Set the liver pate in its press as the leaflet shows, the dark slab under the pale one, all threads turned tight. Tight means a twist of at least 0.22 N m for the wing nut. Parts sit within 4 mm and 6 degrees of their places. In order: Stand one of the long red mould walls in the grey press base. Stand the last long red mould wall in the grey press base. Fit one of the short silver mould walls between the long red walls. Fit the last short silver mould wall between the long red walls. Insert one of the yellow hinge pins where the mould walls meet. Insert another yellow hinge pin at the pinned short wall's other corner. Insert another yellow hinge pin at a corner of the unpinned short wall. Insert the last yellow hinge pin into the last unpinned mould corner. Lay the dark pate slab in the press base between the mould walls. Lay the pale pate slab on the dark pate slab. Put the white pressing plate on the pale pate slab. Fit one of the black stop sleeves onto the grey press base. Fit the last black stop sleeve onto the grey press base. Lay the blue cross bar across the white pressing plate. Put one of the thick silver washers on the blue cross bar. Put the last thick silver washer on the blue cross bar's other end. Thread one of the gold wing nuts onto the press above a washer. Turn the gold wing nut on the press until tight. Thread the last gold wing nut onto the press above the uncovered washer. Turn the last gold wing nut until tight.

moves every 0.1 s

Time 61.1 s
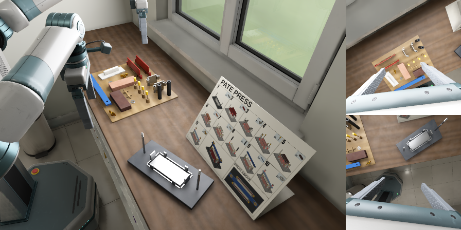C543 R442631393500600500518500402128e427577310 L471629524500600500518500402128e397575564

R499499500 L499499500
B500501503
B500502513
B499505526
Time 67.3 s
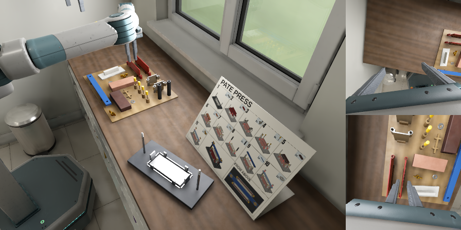C543 R449678553500600500416500446026e457596468 L365629614500600500576500435128e282575598

R501513498e498505505
R501520498e498509506
R501522499e498511506
R500519499e499514504
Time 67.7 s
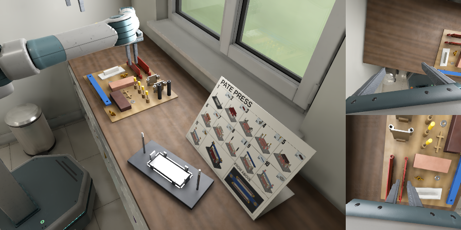C543 R450683552500600500415500447026e457597469 L365629614500600500576500435128e282575598

R500514499e499512504
R500509499e499508502
hold
hold
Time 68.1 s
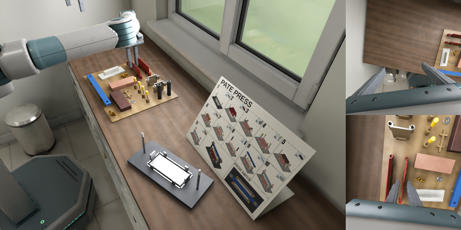C543 R450686552500600500415500447026e457600469 L365629614500600500576500435128e282575598

hold
R499499499500500500474
hold
hold
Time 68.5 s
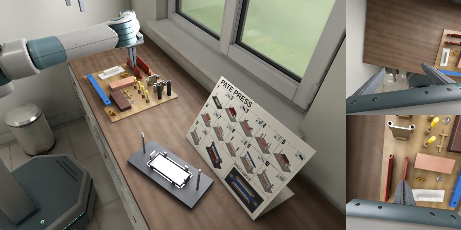C543 R450686553500600500415500447003e457600469 L365629614500600500576500435128e282575598

hold
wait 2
R499491499
R499480499
R499461499
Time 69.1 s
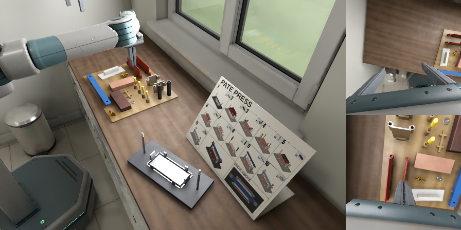C543 R450685553500600500415500447003e457599469 L365629614500600500576500435128e282575598

R500445496
R505440482500499500500
R511446464500498500500
R518463445500497500500
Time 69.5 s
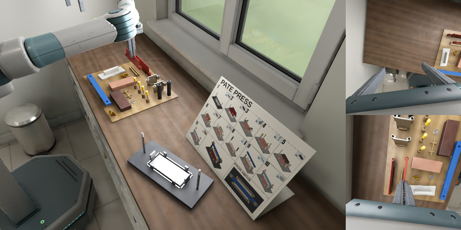C543 R451669549500600500416500446003e458590464 L365629614500600500576500435128e282575598

R522479431500496500500
R525491423500496500500e520495430
R525497420499496500500
R525498420499495501500
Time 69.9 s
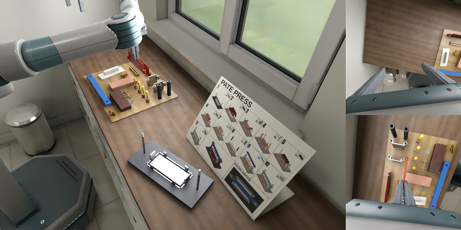C543 R459664528501600501418501442003e465587442 L365629614500600500576500435128e282575598

R525499419499495501500
R525499419499495501500
R525499419500496500500
R525499419499496500500e497509426
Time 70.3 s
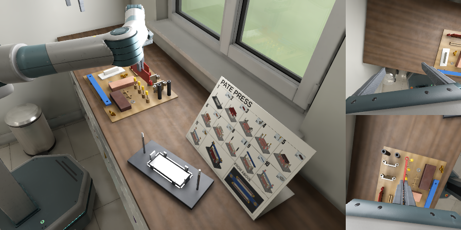C543 R468664503500600500421500438003e469590418 L365629614500600500576500435128e282575598

R525499420500496500500e493510427
R525499420499495500500e489511429
R525499420499495500500e485512429
R525499420499495500500e482514433
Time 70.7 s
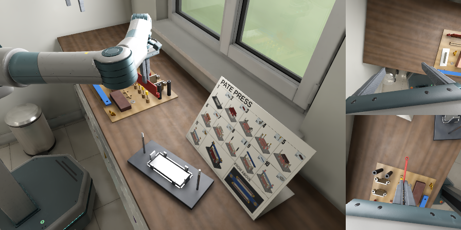C543 R476664479500600500424500435003e466593394 L365629614500600500576500435128e282575598

R525499420500496500500e478515433
R524499420500496500500
R524499420499496500500
R524499420499495500500
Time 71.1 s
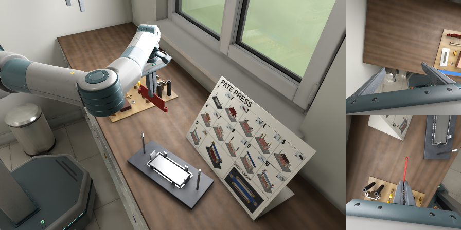C543 R485664454500600501428500431003e459598372 L365629614500600500576500435128e282575598

R525498420499495500500
R525499420499495500500
R525498420499496499500
R525499420499496499500
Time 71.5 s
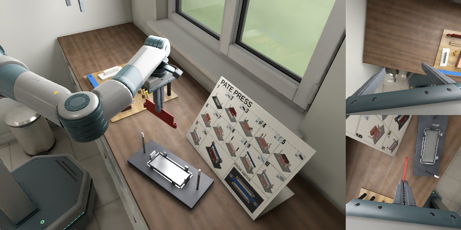C543 R494664430499600501431500427003e450604357 L365629614500600500576500435128e282575598

R524499420500496499500
R524499421500495500500
R523500423499496500500e478513477
R521506431499496500500e483511483
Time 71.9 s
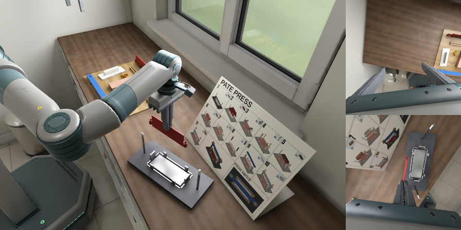C543 R502664406499600501435500424003e442608346 L365629614500600500576500435128e282575598

R517514443499497499500e486512487
R511522461
R506527478
R502524490
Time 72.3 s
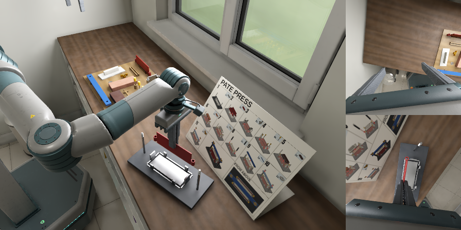C543 R508670391500600500437500422003e438612342 L365629614500600500576500435128e282575598

R500519496
hold
R499504500
hold
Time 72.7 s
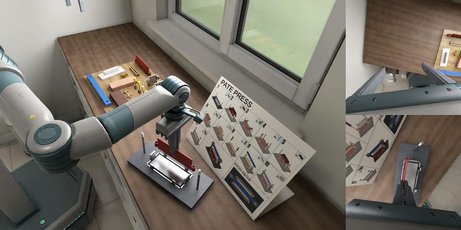C543 R508675390500600500437500422003e438612342 L365629614500600500576500435128e282575598

hold
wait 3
R498498501
hold
hold
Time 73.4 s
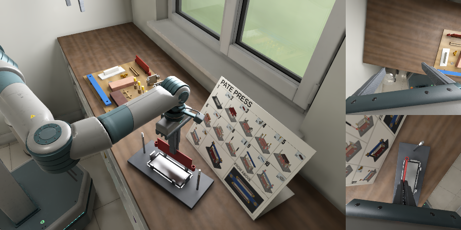C543 R508675390500600500437500422003e438612342 L365629614500600500576500435128e282575598

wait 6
R499500500
R500502500
R500504499500499500500
R500505499
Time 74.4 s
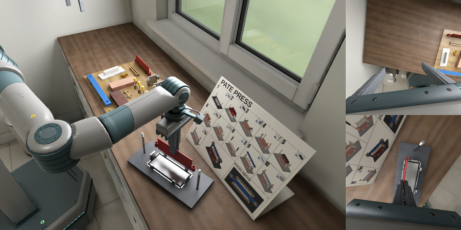C543 R508676391500600500437500422003e438612342 L365629614500600500576500435128e282575598

R500505499
R500505500
R500505500
R499505500
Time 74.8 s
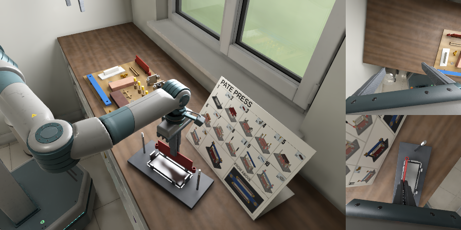C543 R508679390500600500438500422003e438612342 L365629614500600500576500435128e282575598

R499505500
R499506500
R499506500
R499506500
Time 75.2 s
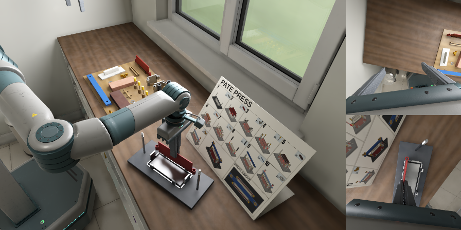C543 R509681390500600500438500422003e438612342 L365629614500600500576500435128e282575598

R499506500
R499505500
R499505500
R498505500
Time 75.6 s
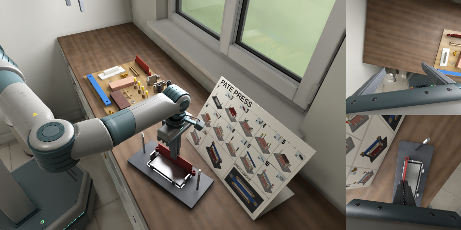C543 R509683390500600500438500422003e438611342 L365629614500600500576500435128e282575598

R498505500
R498504500
R499502500
R499498500
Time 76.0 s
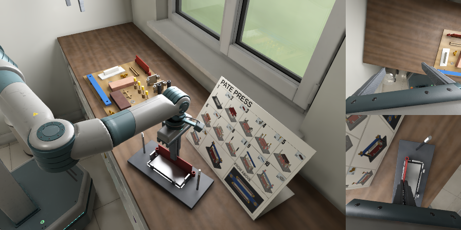C543 R508684390500600500438500422003e438611342 L365629614500600500576500435128e282575598

hold
hold
hold
hold
hold
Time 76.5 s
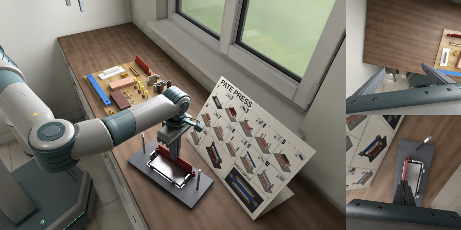C543 R508684390500600500438500422003e438611342 L365629614500600500576500435128e282575598

R499498500500500500521
hold
hold
hold
hold
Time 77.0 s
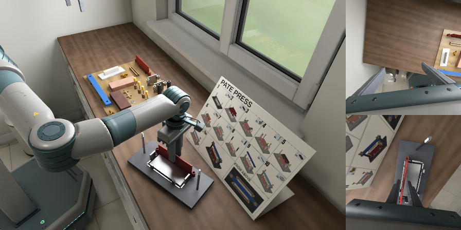C543 R509684390500600500438500422024e438611343 L365629614500600500576500435128e282575598

hold
hold
hold
R498490500
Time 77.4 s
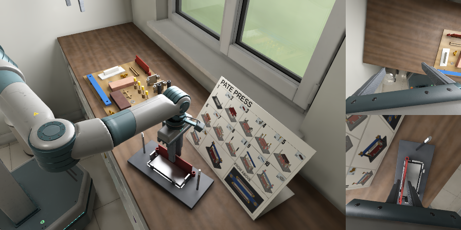C543 R509684390500600500438500422024e438611343 L365629614500600500576500435128e282575598

R498480501
R496463509
R493452520500501500500
R488457541500502500500
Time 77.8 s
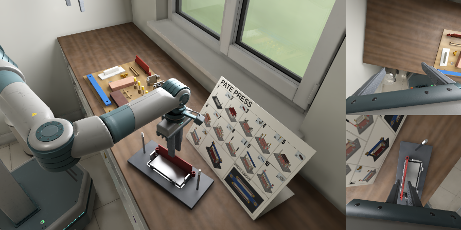C543 R508676392500600500437500422024e438611343 L365629614500600500576500435128e282575598

R483471560500503500500
R480485575500504500500
R478493581500505500500
R477496584500505500500
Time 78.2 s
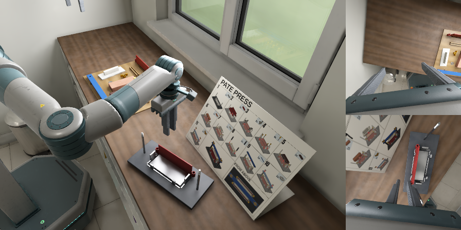C543 R503669412500600500434500425024e445607350 L365629614500600500576500435128e282575598

R477497584501505500500
R476497585501505500500e533483548
R476498585501504500500e533482553
R476497585501504500500e533479559
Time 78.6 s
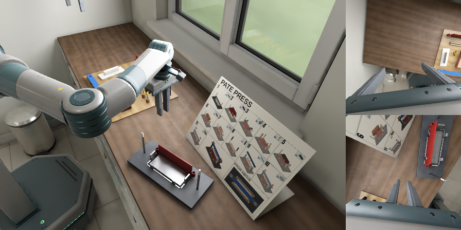C543 R495669438500600500430500428024e455602363 L365629614500600500576500435128e282575598

R477497585501504500500
R477497584501505500500
R477497584501505500500
R476498584500505500500
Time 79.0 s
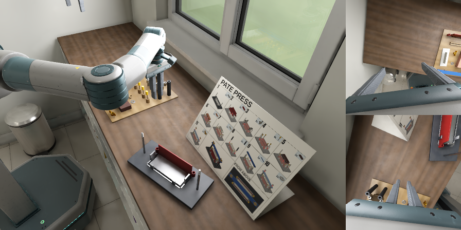C543 R489668461500600500428500431024e463596383 L365629614500600500576500435128e282575598

R476497585501504500500e520486578
R476498585501504500500e516487581
R477497585501504500500e511488580
R477497585501505500500e507491584
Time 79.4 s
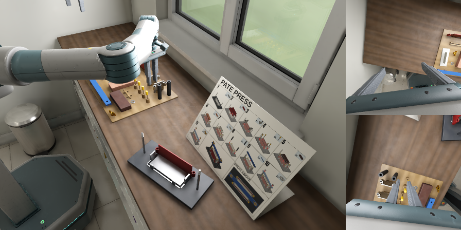C543 R481668490500600500424500435024e468592406 L365629614500600500576500435128e282575598

R477497584501505500500e502492584
R477497585501505500500
R477497585501504499500
R477497585501504499500
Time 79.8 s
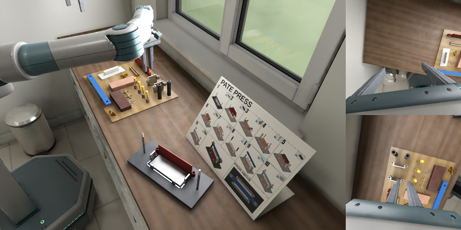C543 R474667516500600500421500439024e468589432 L365629614500600500576500435128e282575598

R476498584501504499500
R477498583501505500500
R478499582501505500500
R480504574
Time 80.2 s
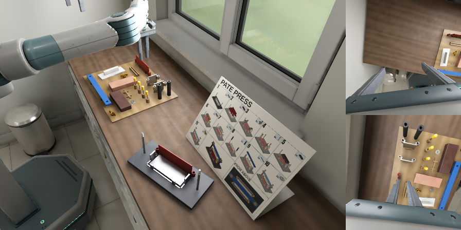C543 R467667539500600500418500443024e461590457 L365629614500600500576500435128e282575598

R482512564501503499500
R487521544501502499500
R493528526
R497526511
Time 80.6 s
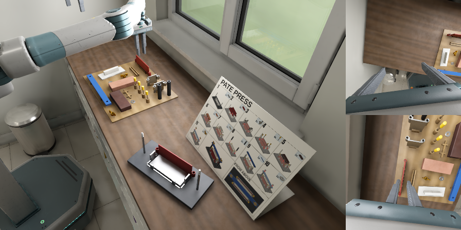C543 R462672559500600500416500446024e453594474 L365629614500600500576500435128e282575598

R499521503
R500512500
hold
hold
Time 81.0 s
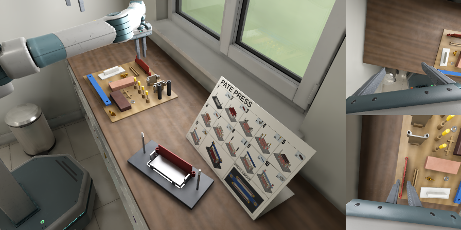C543 R461678560500600500416500446024e453598475 L365629614500600500576500435128e282575598

hold
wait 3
R500499498
R500499497
hold
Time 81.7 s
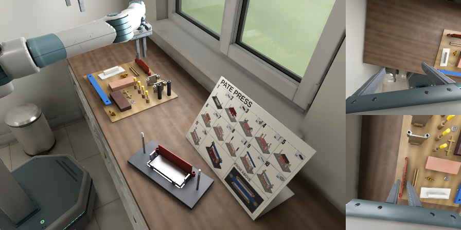C543 R461678560500600500416500446024e453598475 L365629614500600500576500435128e282575598

hold
R500499498
hold
hold
R500506499500501500500e497504506
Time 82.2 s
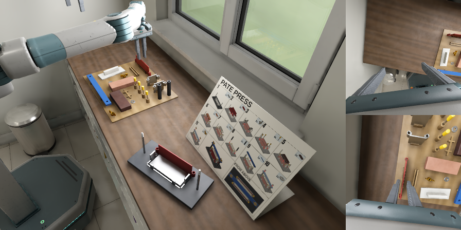C543 R462678560500600500416500446024e453598475 L365629614500600500576500435128e282575598

R500514499e497508506
R500521500e496511507
R500523500
R500520500
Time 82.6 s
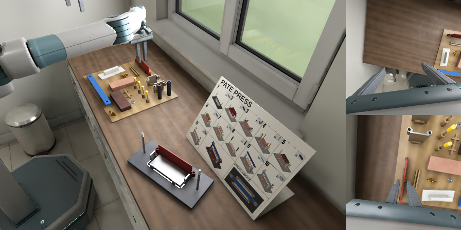C543 R462684560500600500416500446024e453600476 L365629614500600500576500435128e282575598

R499514499
R499508499
hold
hold
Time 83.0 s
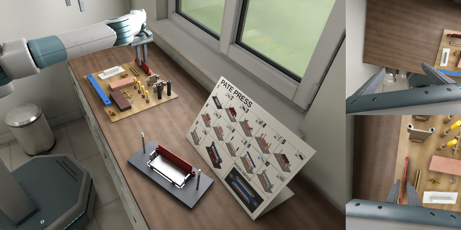C543 R462687560500600500416500446024e453602476 L365629614500600500576500435128e282575598

hold
R500499498500500500476
hold
hold
R499499499
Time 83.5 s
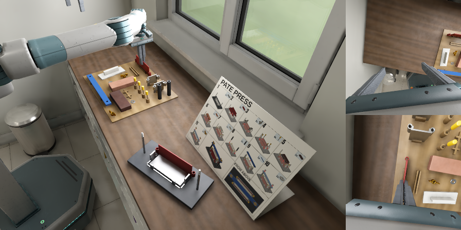C543 R462687560500600500416500446003e453602476 L365629614500600500576500435128e282575598

hold
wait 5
R499491499
R499480499
R499460499
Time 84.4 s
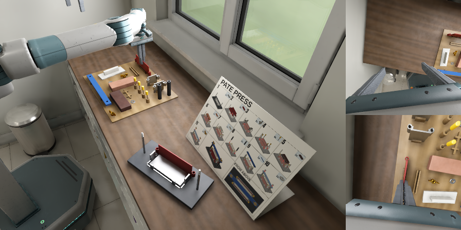C543 R462686560500600500416500446003e453601476 L365629614500600500576500435128e282575598

R500444496
R502439481
R506444463500499500500
R510459442500497500500
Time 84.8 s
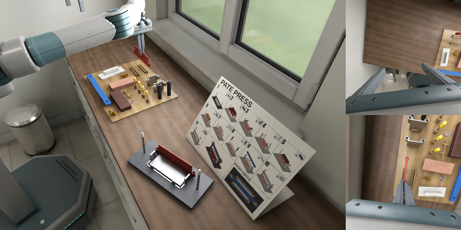C543 R462669556501600500416501446003e455592471 L365629614500600500576500435128e282575598

R512474427
R513485419500496501500
R513491415499496501500
R513492415499495501500e518497422
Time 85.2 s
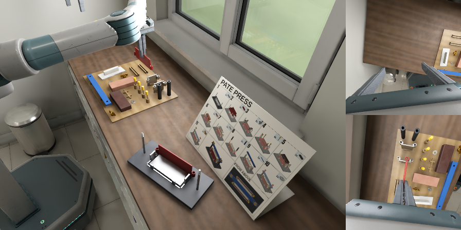C543 R467662534501600501418501443003e464587448 L365629614500600500576500435128e282575598

R513493414499495501500e513498421
R514493414e508498420
R514493414499496500500
R514493414499496500500
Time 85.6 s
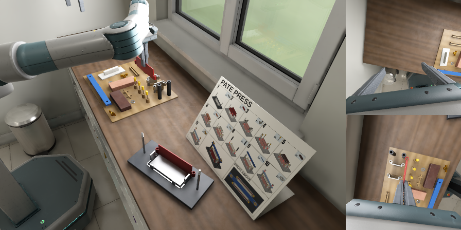C543 R471661511500600501420501440003e468586422 L365629614500600500576500435128e282575598

R513493415499495500500
R513493415500496501500
R513492415499496501500
R513492415499496500500
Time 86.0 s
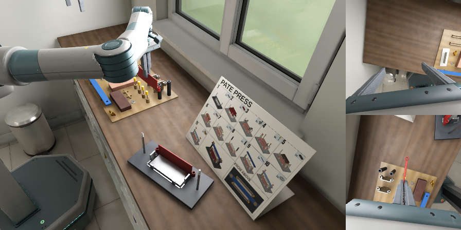C543 R477658482500600501424501436003e466590397 L365629614500600500576500435128e282575598

R513492416499496500500
R513492416499496500500
R513492416500496500500
R513492416500495500500
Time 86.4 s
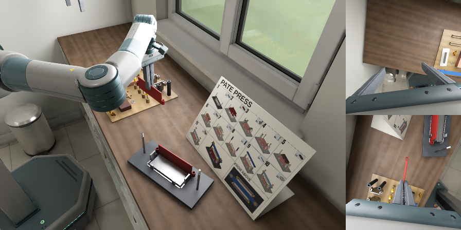C543 R482656457500600501426501432003e460596374 L365629614500600500576500435128e282575598

R513492416499496500500
R512492416499496500500
R512492416499496500500
R513492416499496500500
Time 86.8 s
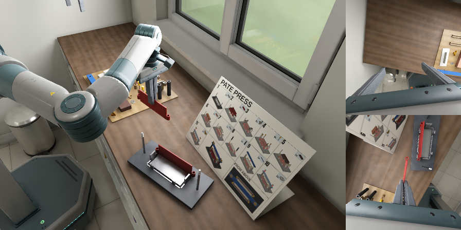C543 R487654431500600501430501429003e449603356 L365629614500600500576500435128e282575598

R513492416499496500500e466524462
R513492416499496500500e468524466
R513492416499496500500e469522470
R513493416499496500500e470511472
